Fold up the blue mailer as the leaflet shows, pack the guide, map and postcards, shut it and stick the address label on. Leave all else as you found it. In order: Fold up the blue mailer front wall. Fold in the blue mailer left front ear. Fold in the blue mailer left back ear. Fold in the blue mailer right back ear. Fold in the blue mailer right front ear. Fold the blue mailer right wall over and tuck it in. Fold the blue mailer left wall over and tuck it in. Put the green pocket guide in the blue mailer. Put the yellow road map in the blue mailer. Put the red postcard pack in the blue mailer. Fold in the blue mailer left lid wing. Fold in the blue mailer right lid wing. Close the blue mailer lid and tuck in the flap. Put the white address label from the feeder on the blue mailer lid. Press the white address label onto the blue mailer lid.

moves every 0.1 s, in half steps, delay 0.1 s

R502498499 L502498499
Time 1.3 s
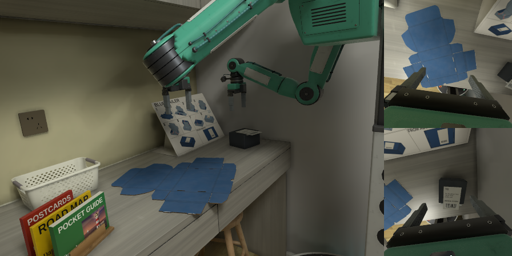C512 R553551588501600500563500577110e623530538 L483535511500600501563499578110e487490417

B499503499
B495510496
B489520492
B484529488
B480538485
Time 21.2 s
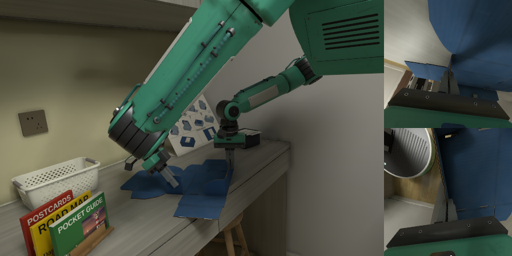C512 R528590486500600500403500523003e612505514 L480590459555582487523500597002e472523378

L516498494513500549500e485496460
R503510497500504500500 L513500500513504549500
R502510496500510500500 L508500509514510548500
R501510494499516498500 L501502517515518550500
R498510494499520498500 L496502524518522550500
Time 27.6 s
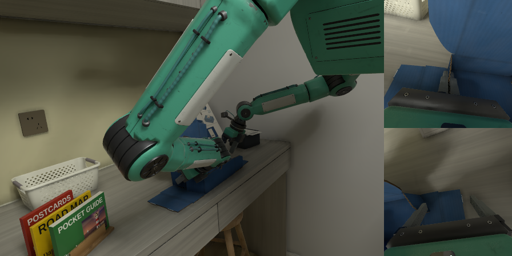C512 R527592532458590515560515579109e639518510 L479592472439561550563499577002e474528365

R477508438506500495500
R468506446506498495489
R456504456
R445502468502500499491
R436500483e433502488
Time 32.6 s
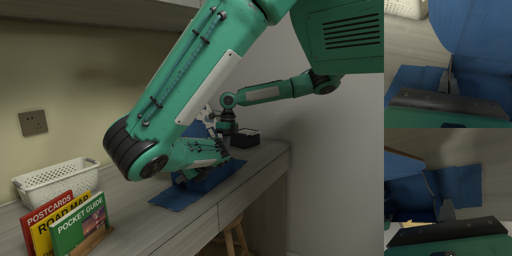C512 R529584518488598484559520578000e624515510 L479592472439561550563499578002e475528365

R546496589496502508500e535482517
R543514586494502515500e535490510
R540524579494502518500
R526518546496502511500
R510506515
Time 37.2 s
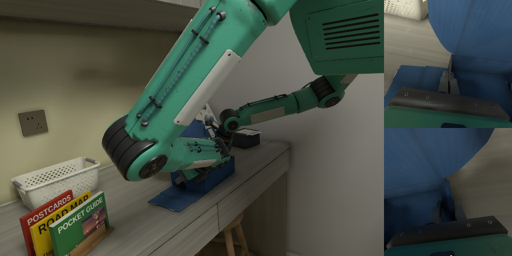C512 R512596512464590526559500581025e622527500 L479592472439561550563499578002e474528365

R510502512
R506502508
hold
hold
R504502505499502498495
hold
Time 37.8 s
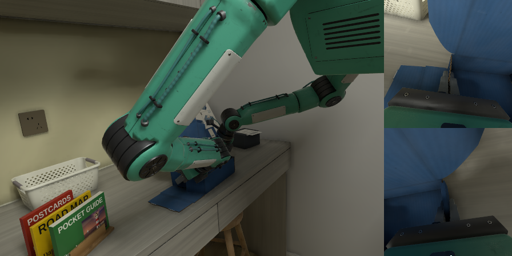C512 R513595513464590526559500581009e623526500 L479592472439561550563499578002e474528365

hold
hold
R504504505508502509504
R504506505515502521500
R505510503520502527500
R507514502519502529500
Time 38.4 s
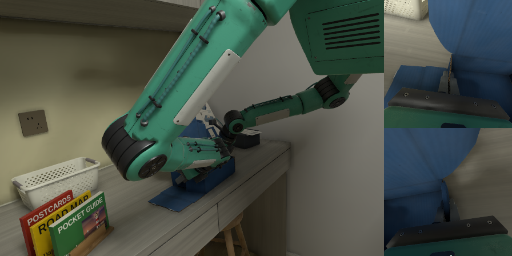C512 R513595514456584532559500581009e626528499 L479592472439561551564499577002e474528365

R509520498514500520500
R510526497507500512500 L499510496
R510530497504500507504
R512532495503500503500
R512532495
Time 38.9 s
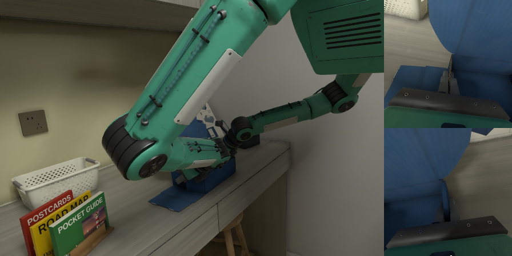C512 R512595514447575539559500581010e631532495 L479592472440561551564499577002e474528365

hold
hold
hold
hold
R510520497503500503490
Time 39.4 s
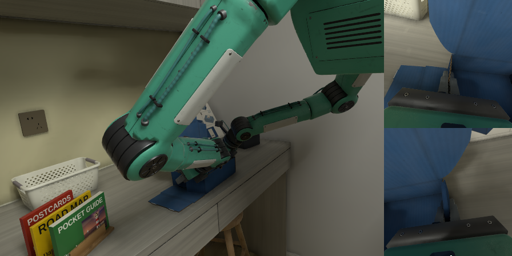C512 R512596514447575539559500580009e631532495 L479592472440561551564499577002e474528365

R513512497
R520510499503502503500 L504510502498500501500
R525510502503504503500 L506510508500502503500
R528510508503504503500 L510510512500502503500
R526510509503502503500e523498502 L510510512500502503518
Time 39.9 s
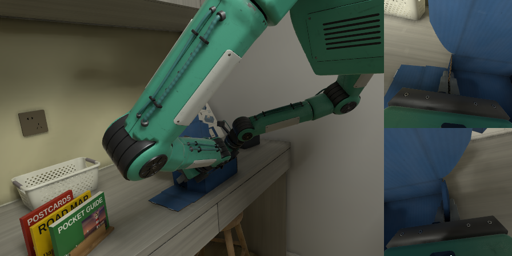C512 R515596514449575541562500578009e633533495 L480592473441561552566499575002e474528366

R519510507503500503500 L506506508500502503500
L501504502499500498520
L504502499490498485500e489490509
L509500498481498471522
L512496498476498462500
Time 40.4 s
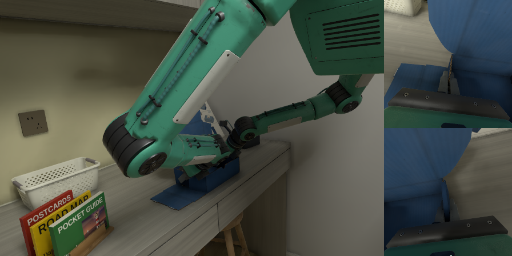C512 R517596515450575542564500577009e635532495 L482592475444565551566499575003e474527368

R507510505 L516490497475498461504
L517490499475498461500
L518492500478498461500e485478523
L526494509489498468500e493486519
L534498519501500473500
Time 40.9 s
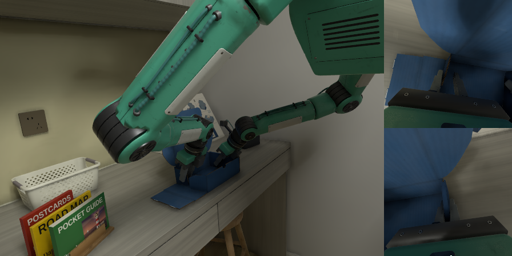C512 R517596515449575541563500578009e636532495 L486591475474591532563491577027e469521371

L532498536512500477500
L521498553519500479500
L503498560518500485500
L490498553515500490500
L490496532508500494500
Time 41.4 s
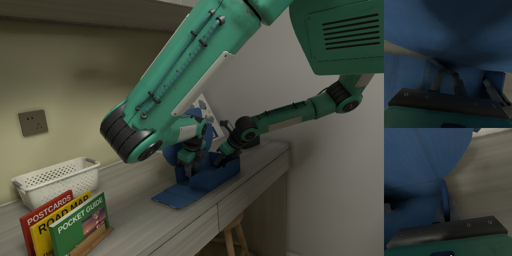C512 R518596515449576541563500577009e636532495 L491590487491590543560470575027e471523375

L497496505502500499500
L507486465494500508500
L513474432483502514497e479486478
L503460422478502511500e468472474
L485450426478502502500e463466471
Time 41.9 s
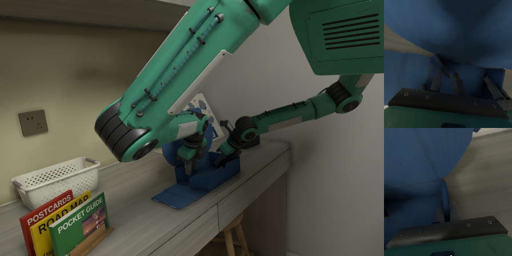C512 R518596515449576541563500577009e636532495 L491586480487592538562477575024e469521373

L467466423481504490490e460464452
L455488418482506479483e462464438
L447498414483506473500e465462433
L446498417485504473495
L445504421491504476500
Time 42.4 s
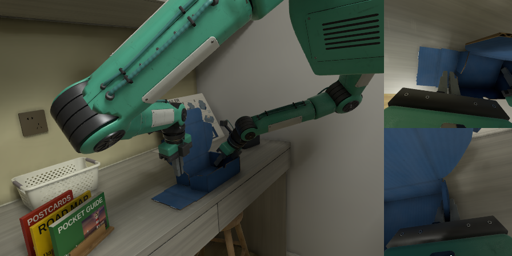C512 R518596515449576541563500578009e636532496 L482581461500597524562481576004e459512358

L441512427499502483500
L438524432508500491500
L441528442515498496500
L465518464512498498500
L488504489
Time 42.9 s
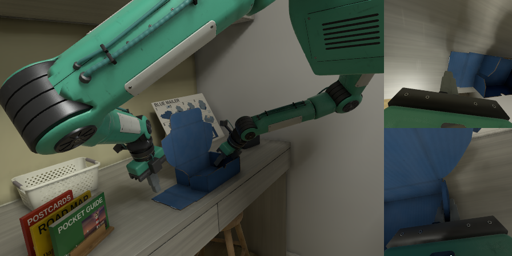C512 R518596515449576541563500578009e636532496 L464586440514595527560470574000e456505338

L501498502501500502500
hold
hold
hold
L503500500
L504502502
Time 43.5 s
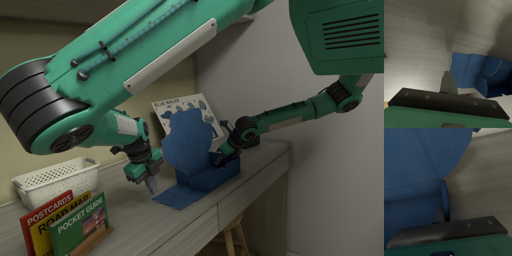C512 R518596515449576541563500578009e636532496 L464586440514595528560469574000e456504336

hold
L504500502
hold
hold
hold
R503508503499500508500 L501512502
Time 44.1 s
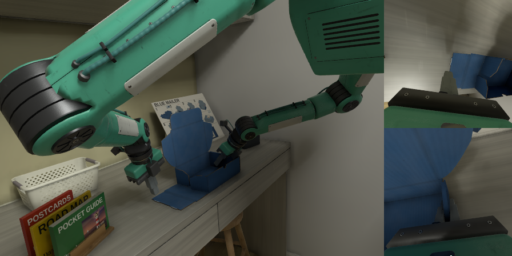C512 R518596515449576541563500578009e636532496 L464586440514595528560469574000e456505336

R503508503495500509500 L498526504503500503500
R503506503493500511500 L498532504
R504506502493500511500 L498530504503498503500
R504506502493500511500 L504516507503498503500e502506512
R503504503495500509500 L512504514
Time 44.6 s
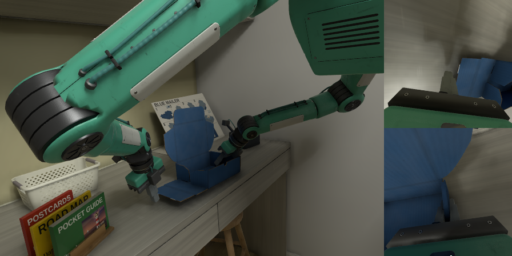C512 R518596515445575537563508577009e638531496 L463593441512595530560469574000e458508337

R501504502496500508500 L517500520509498498500
R501504502501500504500 L523500525516498497500
R502506499507500502500 L523476525520498496500
R502506499512500498500 L525452526519496497500
R502508499513500497500 L526442531514494504500
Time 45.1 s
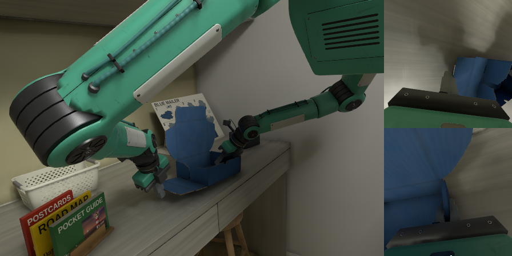C512 R518596516444575535563510577009e639531496 L468590447513590541558460571000e459509337

R499508498510500497500 L531446537507494512500
R500508500510500499500 L533456543501494517500
R500508500510500499500 L537466547500494518500
R502510499508500501500 L537472550498494520500
L537474550497496521512
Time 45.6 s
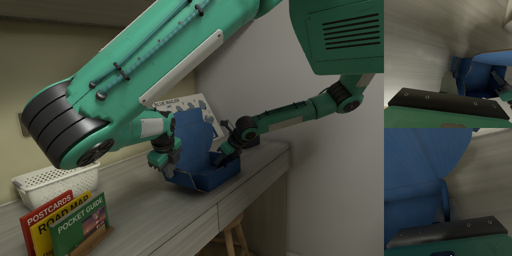C512 R518596515449576541563500577009e636532495 L475579457499589545559464573000e460511341

L538480552497496521500e514524567
L539490553498496520531
L532498544500496516500
L524508532502498512532
L515518521504498507500
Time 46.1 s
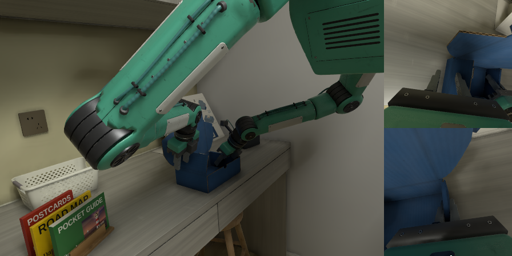C512 R518596515449576542563500577009e636532495 L484575468483589543561475575037e464518356

L514526517504500505496
L515528518501500502500
L515524521498500501490
L514518520495500504500
L507518512491500508500
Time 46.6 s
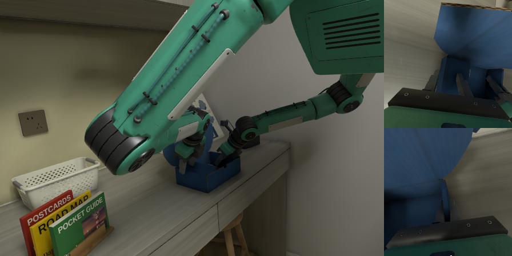C512 R518596516449576542563500577009e636532495 L488582475479587544561477575044e469523362

L505520506488500510500
L503522500486500512493
L500522497486500512500e506500532
L499526496485500510503
L497540500485500510500
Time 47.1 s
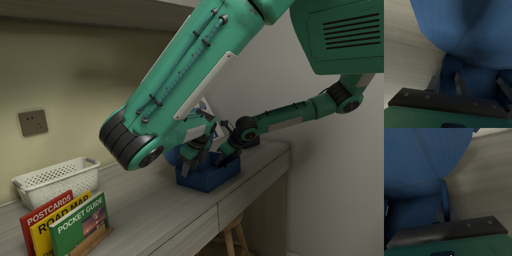C512 R518596516449576542563500577009e636532495 L489587476471589534563491577038e472525370

L494552502489500509485
L492538496494500505500
L492514491497500503478
R499508498 L494506490
L493506488498500501490
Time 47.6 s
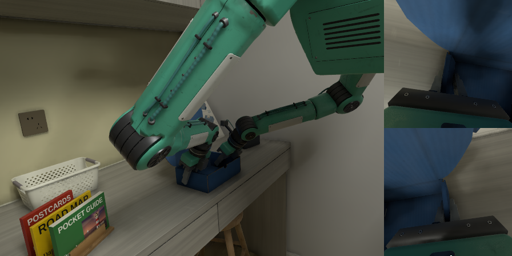C512 R518596516449576542563500577009e636532495 L487594476466590529563499578025e475526374

L491506486496500501490
L491506486494500502490
L491506486495500504490
L492508491495500504490
L494508492494500502491
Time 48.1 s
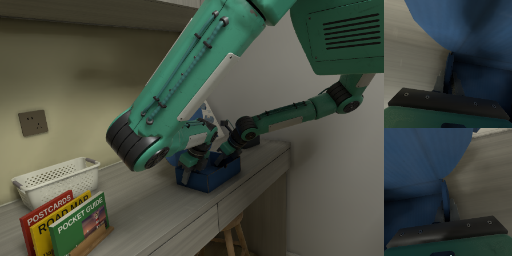C512 R518596516449576541563500578009e636532495 L486594474467590530563498577016e474526372

L494508492494500502492
L495508494496500501493
L497506497497500503495
L497506497498500501495
L497506497498500501495
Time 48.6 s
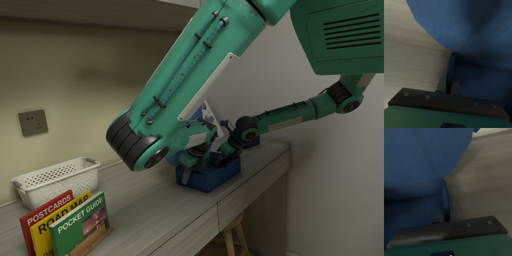C512 R518596516449576541563500578009e636532495 L486594474466590528563500578009e474526372

L497506497500500503504
L497508497509500511500
L499508496517500520500
L501512494519500526500e513514484
L504518492519500526500e515516487
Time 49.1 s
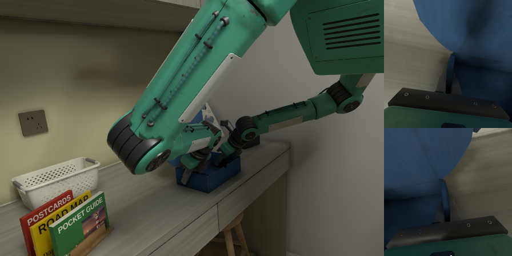C512 R518596515449576541563500578009e636532495 L485594474458584534563500578010e475527371

L508526491514502520504
R500508500503502503500 L508526491510502512500
L506526492
L508530491
hold
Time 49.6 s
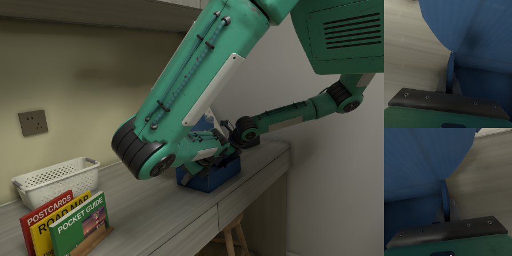C512 R518596515449576541562500578009e636532495 L485595474449576541562500578010e477529369

hold
hold
hold
R506488498503502503512 L514490486504502505513
R512462493503500503520 L520450478502504506520
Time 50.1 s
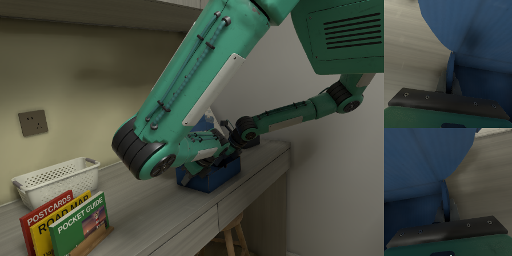C512 R518596515449576541562500578009e636532495 L485595474449576540562500578010e477529369

R519422489503498503500e530478524 L515410472502506506500e468476474
R529402481501490502521e539464538 L505400456498512501500e452458467
R525414495501470502500e542444553 L473428434487524497500e434438440
R518436519502448499500 L431458411476536496500e421414412
R518450540500438497500 L407474398471542493496e420396395
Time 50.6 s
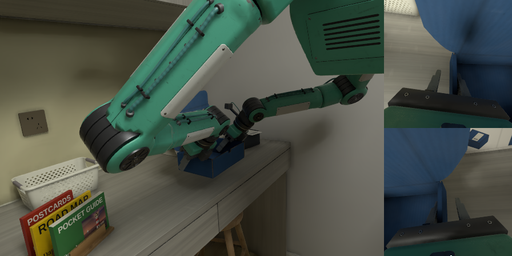C512 R521576510442574533549500587041e644525503 L487575464456579543573503568041e467522361

R532458567502436496500 L386484379468544493500e424382378
R503506497500510500500 L517504514507492502475e514518517
Le542558551
hold
R493526467497528505500
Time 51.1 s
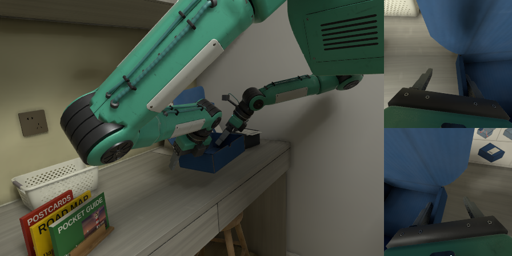C512 R521570513438576521528497596077e647513513 L485573461459582541576506565078e463517358

hold
hold
hold
hold
L495500494500504500506
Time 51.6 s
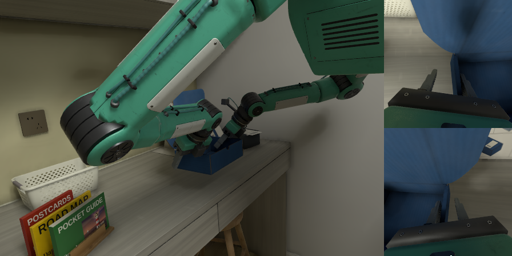C512 R519573507439574528541499591034e643521507 L485573461459581542577506564055e463517357

R507500512499498498506
hold
hold
R510502512
hold
hold
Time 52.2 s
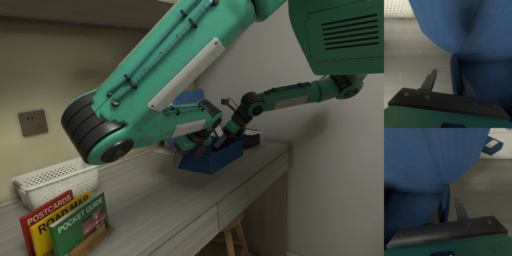C512 R519573507440575527540499591033e643521507 L485573461459581542577506564055e463516357

hold
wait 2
R507512518 L492512496
R504528523 L488528502
R500550531 L486548512
R498564538 L484562518
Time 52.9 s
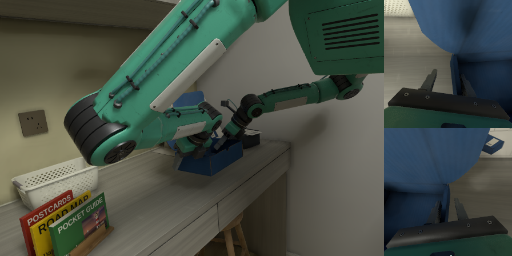C512 R518576509440575527540499591033e643521506 L485576462459581542577506564055e464518358

R498566538 L483566520
R500560537 L484562516e512510514
R503544529 L486544509
R505528522 L490528503
R506514513 L494514499
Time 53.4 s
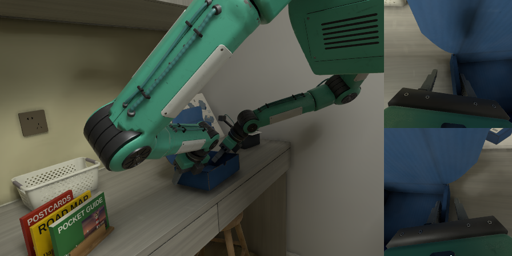C512 R516591515440575527540499592033e639525503 L482591469459581542577506564054e468522364

R506506508500498500521 L497504497500504500510
R504504505 L504500505
R501502502 L510500512502502499503
L510498512
hold
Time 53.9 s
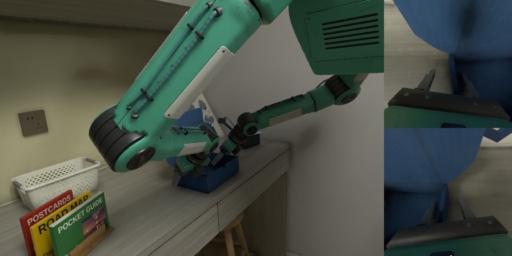C512 R516593517440575527540499592054e638525503 L483593471460581542578506563056e470523365

hold
R500498497
R500500497
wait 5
R503498497 L500496497
hold
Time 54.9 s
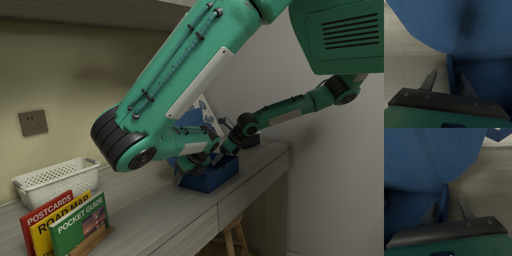C512 R516594516439575527539499592054e638525503 L483593472460581543578505563056e470524366

hold
hold
R506472495e505488512 L505472496
R509444492e514480520 L509446492
R515422490e520474525 L514422488
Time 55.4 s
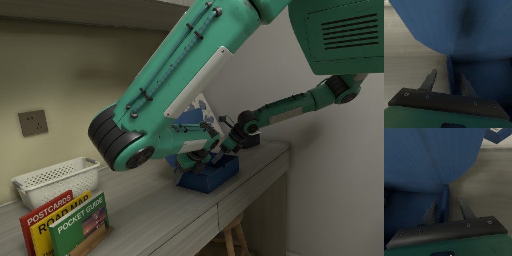C512 R516590516439575527539499592054e639524504 L484589471460581543578505563056e469523365

R518412487500498500485e523468528 L514412483497502500500
R517412496500484500500e525450539 L495418465493508498500
R515426506500468500484e522432552 L471436446487518497496
R513444515502454499500 L447460427483526496500
R511460522500446497500 L432476416479532494495e448420419
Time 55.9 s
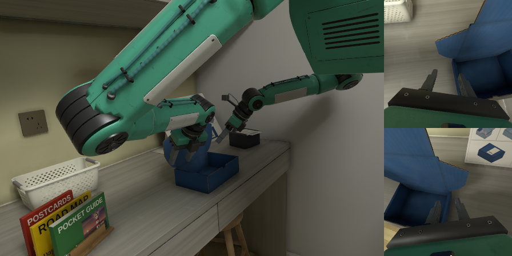C512 R520570515437575519528499596037e646513513 L483570464464584541582508557053e460513358

R511466525500444497500 L427482412478534492500e455414418
R512466527500444500497 L430484416479532494500e467420423
R514466530500444500500e492446525 L431484414478532495500
R513464528502444499500 L430484413478532495495
R515466524502444499500 L430484413479532494500
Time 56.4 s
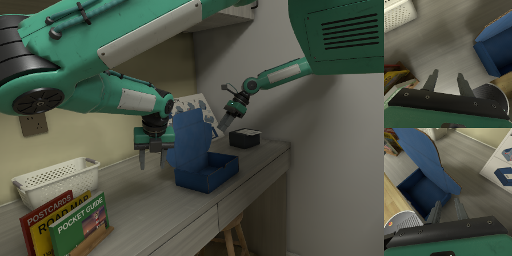C512 R524560523438577484472498596034e647491525 L462565439481593531596511524043e450491336

R515464524500442500497 L427484410476534494497
R515466524499440498500 L427482410476534494500
R512466527500442497500 L426482411476534494500
R484472524502454499500 L427482410476534494500
R447480518500468500500 L427482410478534495495
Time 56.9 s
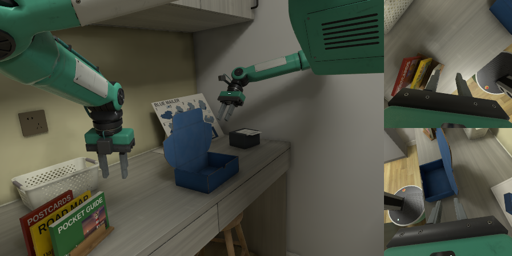C512 R527551530456577455427499569031e639489526 L442561414494599514599507491040e449476319

R450490508500484500500 L431498414479532494500
R478496502 L441514427482528494500
R501500502503500500500 L467514454489518499500
L490502482
L503498497498500501500
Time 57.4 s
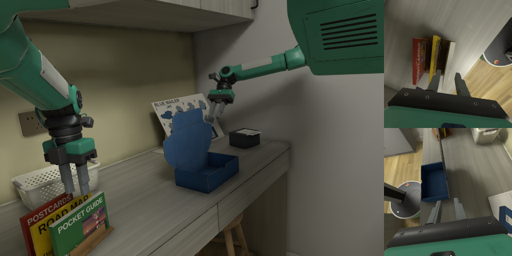C512 R518549532461578450420499560031e625489525 L427562397500600500594500467035e451471313

L503498500
hold
hold
hold
hold
hold
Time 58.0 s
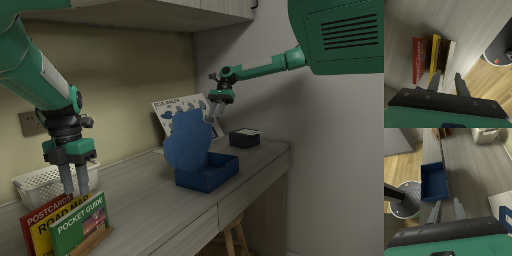C512 R518549532461578450420499560031e625489525 L427562396500600500595500468035e451471313

hold
hold
R504498502 L504496502
hold
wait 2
L504524499500502500500
